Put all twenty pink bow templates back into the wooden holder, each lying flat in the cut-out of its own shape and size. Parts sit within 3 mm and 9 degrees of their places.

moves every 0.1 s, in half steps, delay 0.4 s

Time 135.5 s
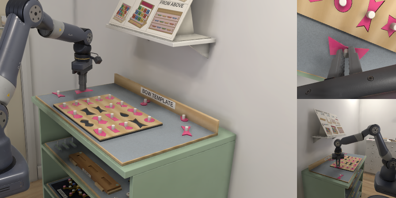C521 R436640627500600500486500401011e398549559

R510498458500464500500
R511498456500462500500
R511498456500462500500
R510498458500464500500
R510500458499464498500
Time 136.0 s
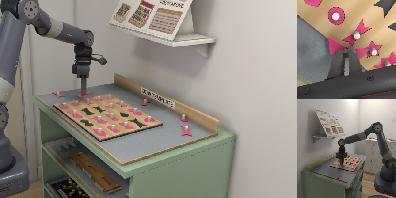C521 R438640617500600500517500401011e397546552

R510500458499464498500
R510498458500464500500
R511498457500464500500
R511498456500464500500
R509500456500462500500
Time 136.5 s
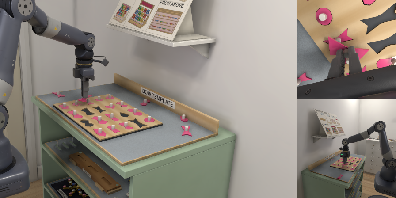C521 R441640604500600500554500416011e396543545

R510498458500462500500
R511498457500464500500
R509502461499464498500
R508506465499464498500
R506510471500468500500
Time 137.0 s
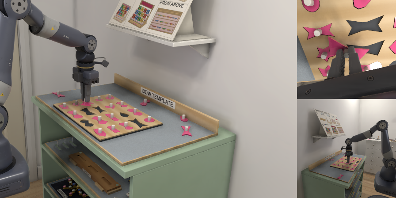C521 R444640594500600500578500437011e395540538

R505514478500474500500
R502516486498482501500
R503514492500488500500
hold
hold
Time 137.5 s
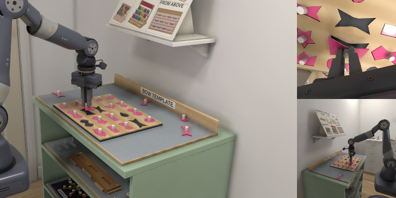C521 R446642585500600500594500465011e394540535

hold
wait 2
R498500501
hold
R500500500
hold
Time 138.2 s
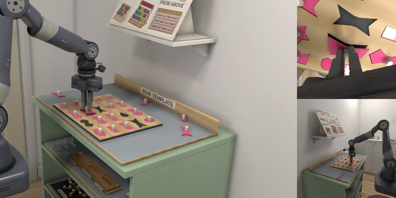C521 R446644584500600500595500469011e395540535

hold
R500504500500498500500
R501510502
R502508504
R503504503
R501502502
R497500499
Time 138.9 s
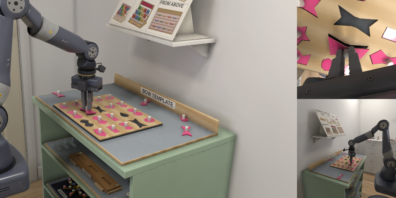C521 R446645585500600500595500469011e396540536

hold
R500500496
R501502497
R502504499
R500504500
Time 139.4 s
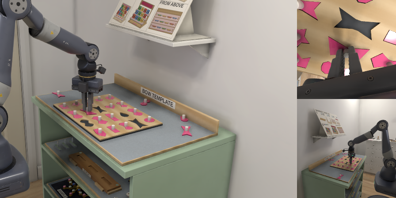C521 R446646586500600500595500469011e396540536

hold
hold
R499500498500500500511
hold
hold
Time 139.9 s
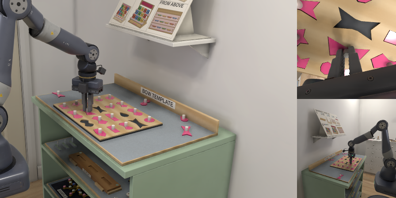C521 R446646586500600500595500469011e396540537

R500500500
R500492500500500500504
R500474500502502499500
R511466504507510497504
R529470515513522494500
R550480532516528493500
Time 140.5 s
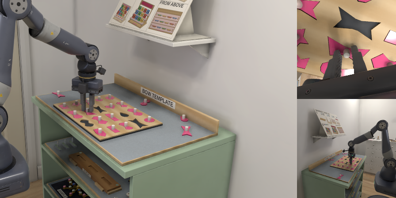C521 R446646586500600500595500469026e396540537

R570490547516528493500
R582496555516528493500
R587500555517528490500
R585500556517530488500
R585498556516530486500
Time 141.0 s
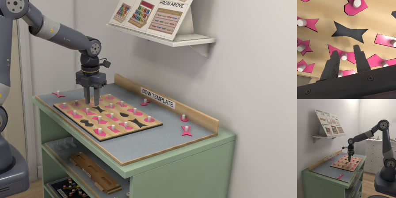C521 R454640591505599510589500454030e398541537

R587498555515528484500
R587500555515528484500
R582500555513530485500
R576500551512530483500
R566502543512526483500
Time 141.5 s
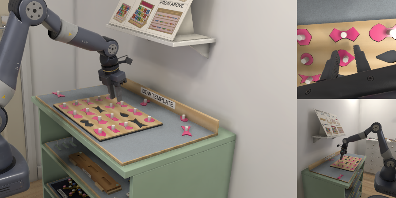C521 R480639608521595521571500430030e410548546

R551504534509522485500
R532504523506518489500
R518504511505512491500
R508502503504506494500
hold
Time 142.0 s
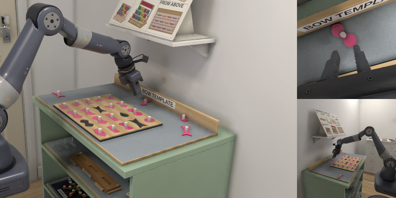C521 R500641621540589523551500414030e418556555

R499498498
hold
hold
hold
hold
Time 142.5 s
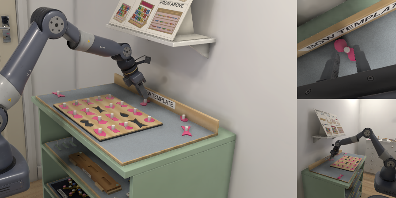C521 R502641623545586523545500411030e419558557

R498498496
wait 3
R505512502500502500496
R510524507500502500490
R509524505
R505514502
R502506499
hold
hold
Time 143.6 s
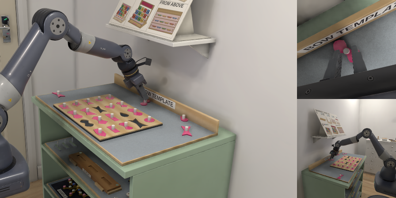C521 R504645624545587522545500411020e421560559

R499498498500500500487
hold
hold
hold
R499496498500498500500
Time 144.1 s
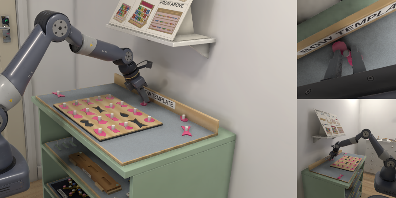C521 R504646624545586522545500411020e421560559

R498486496500496500500
R494472492500492500500
R482466480500484500500
R469466461500476500500
R454474442501472502500
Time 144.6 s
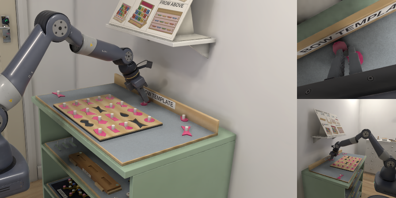C521 R504646624545587522546500411011e421560559

R444484429501472502500
R439492424500472500500
R437496425500472500500
R437498425500472500500
R438500423500472500500
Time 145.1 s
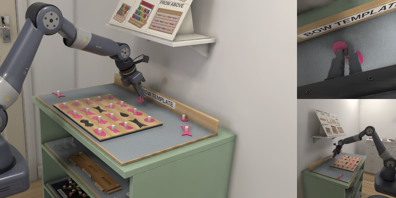C521 R494639612538587532564500423011e413549546

R438500423498472501500
R437498425498472501500
R437498425498470501500
R439500424500470500500
R439500424500470500500
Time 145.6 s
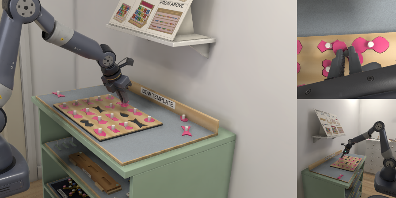C521 R477638591529586541582500443011e400541531

R439500424498472501500
R442502430498472501500
R447506436498470501500
R459512448500474500500
R469516461500480500500
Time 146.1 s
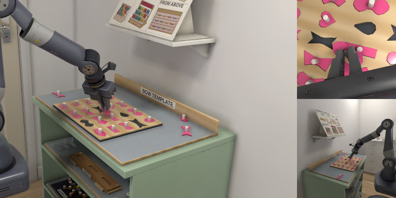C521 R460638571517586548594500467011e387537521

R483516477498484501500
R492514488497490499500
R498510495
hold
hold
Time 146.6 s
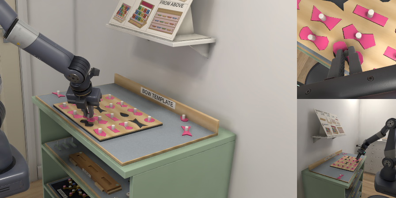C521 R450641559507586550599500486011e383536518

hold
hold
hold
R500500500
R501500502
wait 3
R500506500500498500500
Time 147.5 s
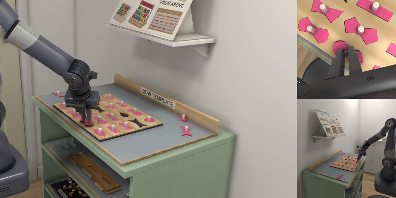C521 R450643558506587550599500489011e384536518

R500512500
R499510503
R500504504
R498502501
R497502499
hold
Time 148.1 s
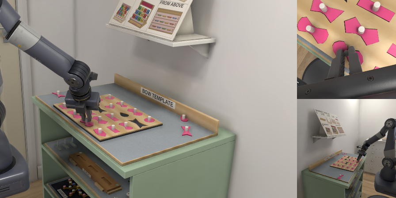C521 R450644559505587550600500490011e386536518

R501502497
R502504499
R500506500
hold
hold
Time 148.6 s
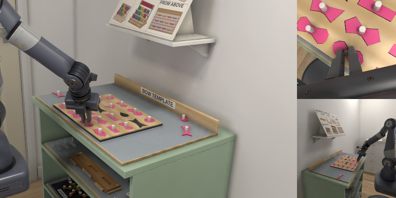C521 R449645559505587550600500490011e386536518

R500502500500500500511
hold
hold
hold
R500492500500500500504
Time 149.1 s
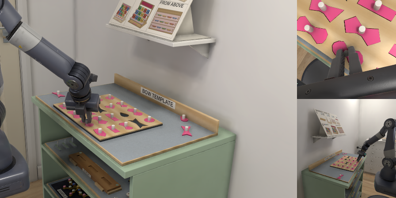C521 R450645559505587550600500490011e387537519

R500478500498498501500
R493472510494494501504
R482476528489490500500
R469484552487486501500
R459492574487484501500
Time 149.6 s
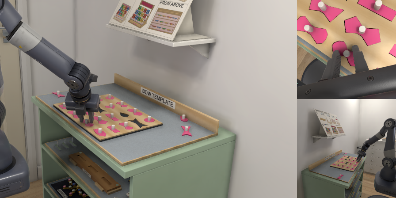C521 R450643559505587549600500491026e385536518

R452496588485482500500
R450498589485482500500
R450500589487484500500
R448500589487484500500
R449500591487484500500
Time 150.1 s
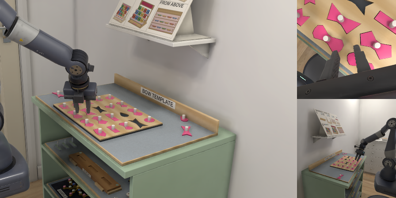C521 R441640575499593538600500504030e382536520

R450500589486484498500
R448500589488484497500
R448500589488484497500
R450500589486484498500
R448500589486482498500
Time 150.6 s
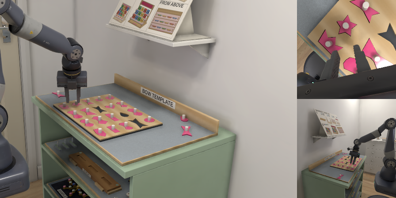C521 R427640599496597524598500519030e386537529

R451500586488482497500
R456502577488484497500
R461506568489486494500
R469510553491486495500
R480510533492490497500
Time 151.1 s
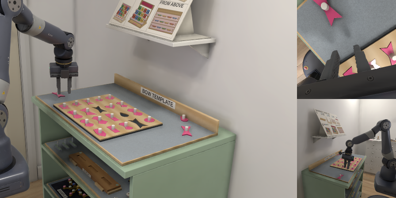C521 R414640622496599511594500533030e388542548

R490510518495494498500
R496506506
R498502501500498500500
hold
hold
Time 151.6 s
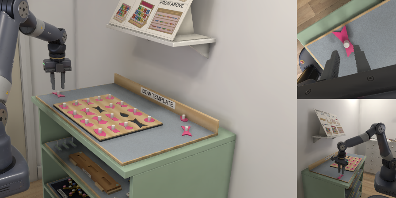C521 R406642637500600500590500544030e387549562

hold
hold
hold
R500496496
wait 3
R504512500500500500496
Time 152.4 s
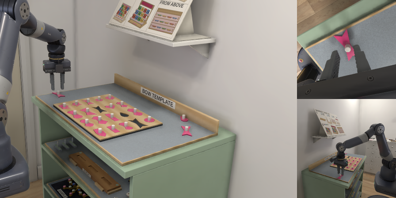C521 R406643637500600500589500545030e387549563

R505526502500500500490
R504526500
R501516497
R501506497
hold
R499500498502500499487
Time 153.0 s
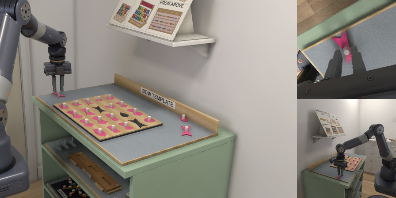C521 R406647638500600499589500545020e388550565

R499500498
hold
hold
R501496497
R503484497
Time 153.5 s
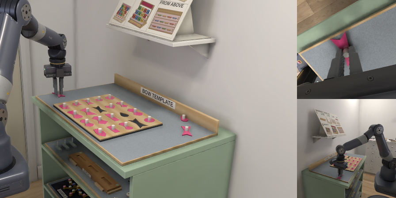C521 R406648637500600500589500545012e388550565

R506472493
R520466480
R537468466
R557474448
R571484435
R576492430498502501500
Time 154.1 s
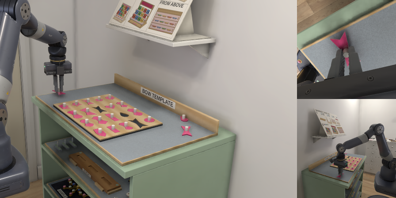C521 R408643636500600500589500545011e388549562

R576498430
R576500430
R578498429
R577498432
R575498433
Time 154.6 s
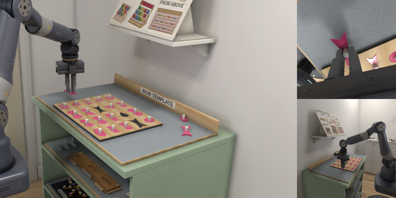C521 R429640617499600500590501544011e393544551

R571502435
R564506442
R551510453
R538514463
R523514478
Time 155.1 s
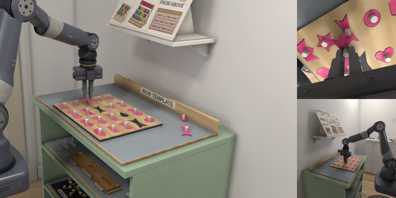C521 R447640601499600500590501544011e399543544

R512514488
hold
R501502497502502499500
hold
R500498500500500500500
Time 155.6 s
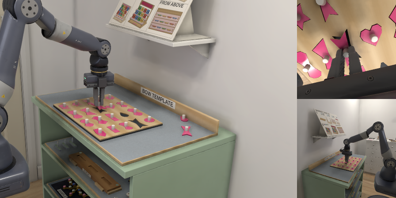C521 R457643593500600500590501544011e403544542

hold
hold
hold
hold
R497500499
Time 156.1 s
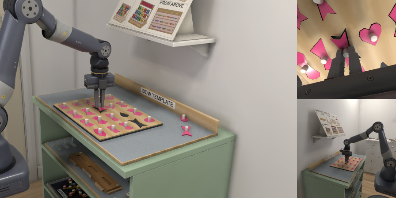C521 R457644593500600500590500544011e403544542

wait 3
R500504500
R502510499
R502510499
R503504501
hold
R498500501
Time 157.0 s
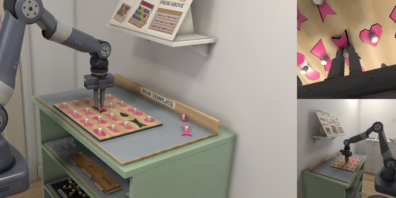C521 R457645593500600500590500544011e404544543

R497500499
R498500496
R500502496
R501504497
R500504500
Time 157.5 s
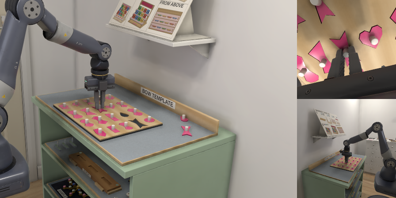C521 R457646593500600500590500544011e404545543

hold
hold
hold
R499500498500500500511
hold
hold
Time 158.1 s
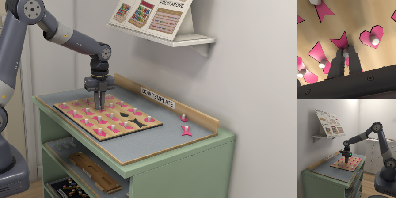C521 R457647593500600500590500544011e404545544

hold
R502490499500500500504
R502474499502504499500
R509466496505512502504
R525470493509524505500
R549480491511534504500
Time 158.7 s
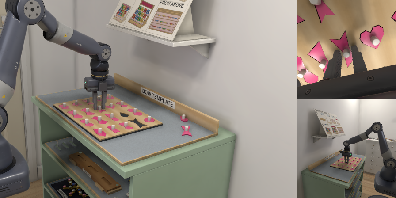C521 R457647593500600500590500544026e404545544

R569490488512536503500
R580496488514536502500
R584498486514536502500
R584500486513534500500
R584500486514536498500
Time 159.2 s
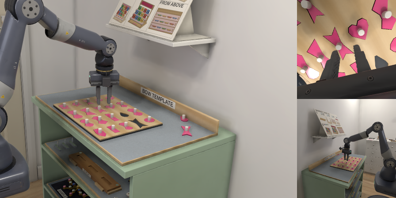C521 R467640592498600508598500522030e408545541

R581498485514536498500
R583498484514536498500
R584500486512536497500
R584498486513536494500
R582498487513534494500
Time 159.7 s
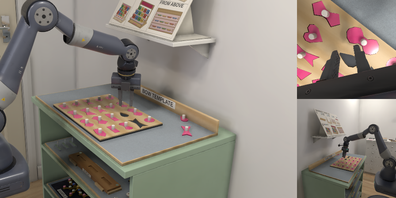C521 R488640588502598521600500491030e420550539

R581498485513536494500
R584500486512536492500
R582498487512536492500
R579498486511536491500
R573500487511536491500
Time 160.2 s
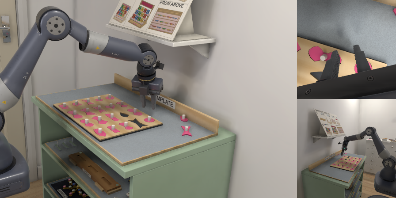C521 R514640585515594530589500455030e430557538

R563502489509532491500
R547504492507528490500
R531504495505522491500
R516506497504514494500
R505504498503508497500
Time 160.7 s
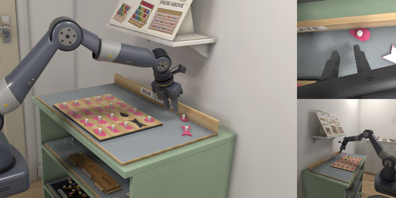C521 R535640581532589532569501428030e439564537

hold
hold
hold
R504512505500500500496
R508524507500500500490
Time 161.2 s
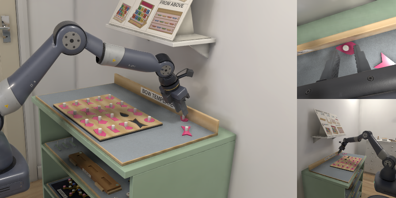C521 R540642581540587530560500420030e439565538

R505526506
R502516504
R501506502
R500500500
hold
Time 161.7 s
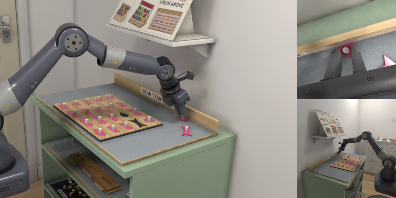C521 R541646582540587530560500420020e441568539

R499500498500500500487
R499498498
hold
hold
R497496499
R496484500
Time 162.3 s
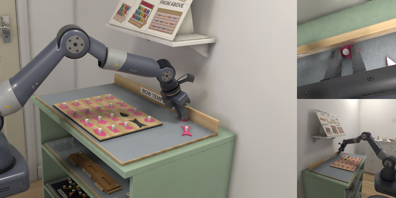C521 R541647582540587530560500420012e442569539

R491472500500498500492
R471466498500494500500
R446468498500490500500
R420474499500488500500
R400484497500488500500
